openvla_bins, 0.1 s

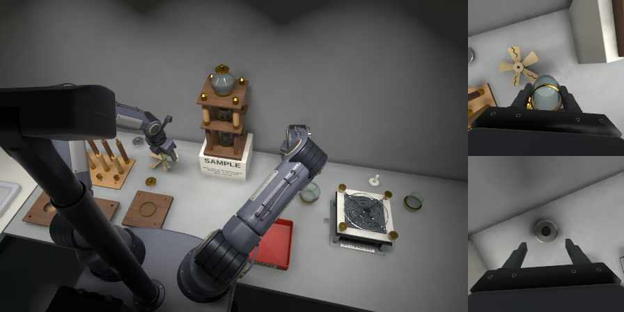R 257 30 1307, 11 50 86, 88 36 -32, 79. L -274 -3 1259, 12 50 86, 85 40 -35, 57. Base. Camera 1887, -2 -64 -77

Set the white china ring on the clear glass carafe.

131 126 132 128 129 128 182 128 128 128 128 128 128 110 128 128 128
